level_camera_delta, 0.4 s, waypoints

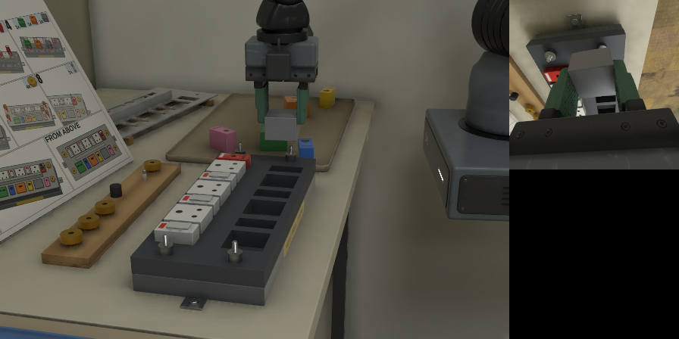R 36 266 944, 1 100 0, 99 -1 -17, 44. Base. Camera 381, 0 35 94, 100 1 0

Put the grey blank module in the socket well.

R493517425500508500490
